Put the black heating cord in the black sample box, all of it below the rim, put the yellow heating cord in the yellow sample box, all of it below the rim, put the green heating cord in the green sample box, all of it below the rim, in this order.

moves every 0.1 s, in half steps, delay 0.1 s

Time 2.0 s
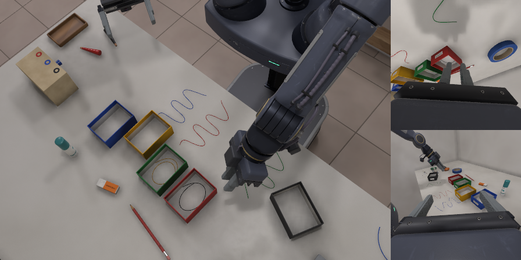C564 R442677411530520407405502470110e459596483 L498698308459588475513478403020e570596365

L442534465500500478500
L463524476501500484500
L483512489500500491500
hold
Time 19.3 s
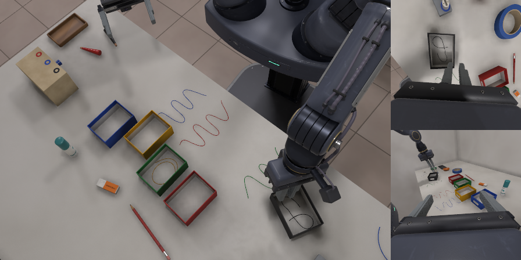C564 R442677411530520407405502470110e459596483 L531695301489597477405483474014e578594365

L439496517495540496500
L439496517494540496500
L440498519493538495500
L440498519495538494500
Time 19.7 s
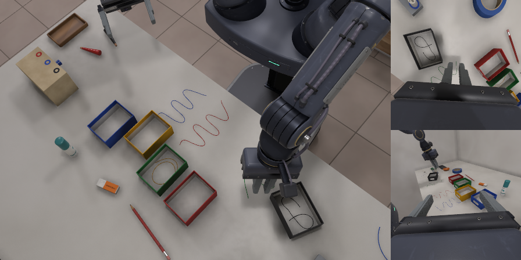C564 R442677411530520407405502470110e459596483 L518694305486596477401486502014e574595364

L438498518495540494500
L441500517495538496500
L442502518495538496500
L442504518495538496500
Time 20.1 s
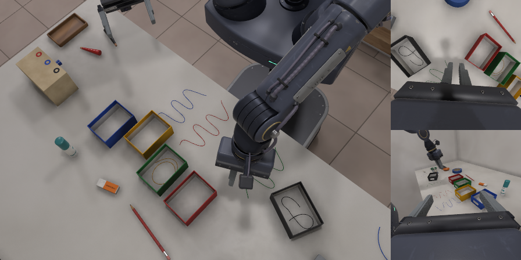C564 R442677411530520407405502470110e459596483 L505694308484596478405491530014e568598362

L440504519495540494500
L438506518493540495500
L439506517493540495500
L442508518495540496500
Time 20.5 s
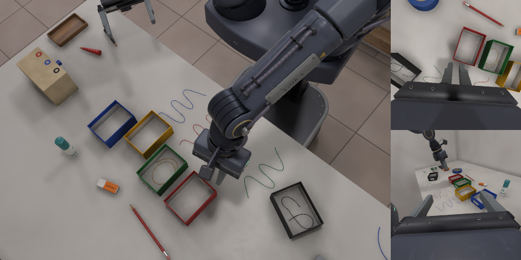C564 R442677411530520407405502470110e459596483 L492695312482596479417496555014e562601360

L442508518495538496500
L442510518495538496500
L440510519495538496500
L439512517495540494500
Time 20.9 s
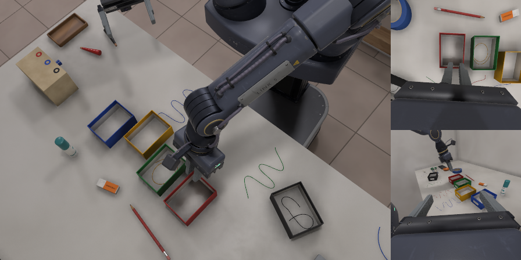C564 R442677411530520407405502470110e459596483 L480697316480596481435501576014e555606358

L439514517493540495500
L440516519494538496500
L440516519495540496500
L441516517495538496500
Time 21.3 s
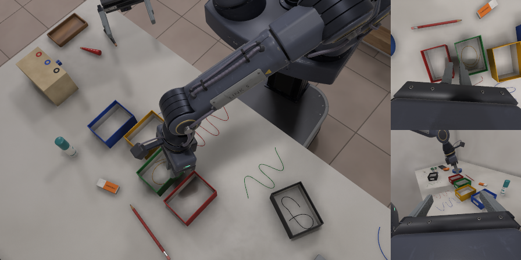C564 R442677411530520407405502470110e459596483 L467700319479596483459507591014e546613356

L443516516495538494500
L454514515494532496500
L468508512496524497500
L485504505
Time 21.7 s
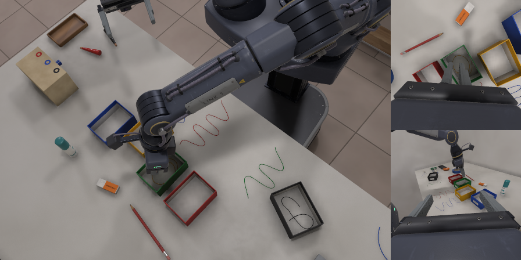C564 R442677411530520407405502470110e459596483 L455704322478597485485511598014e538621355

hold
hold
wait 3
L504496498
hold
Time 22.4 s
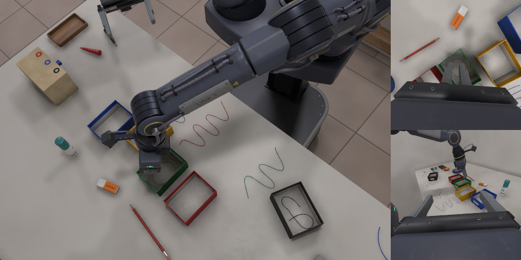C564 R442677411530520407405502470110e459596483 L453705323478597486489512599014e536623355

L503496501
hold
hold
L514516497504508491500
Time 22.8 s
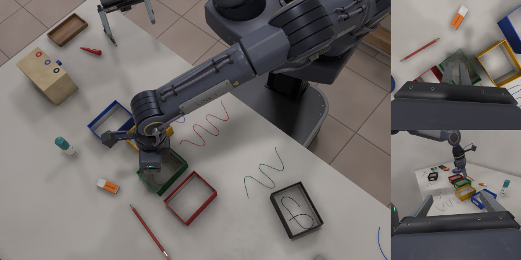C564 R442677411530520407405502470110e459596483 L453704323478597486489512599014e536623356

L523532493509516482500
L523544488512520476500
L513542491512520476500
L510544493511518478500
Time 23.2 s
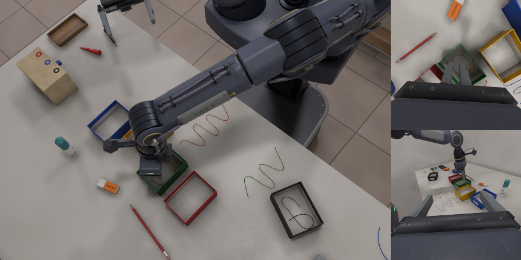C564 R442677411530520407405502470110e459596483 L456710322487599493499507600014e533629353

L505542493510514484500
L504540491506508490500
L503534492
L504518494
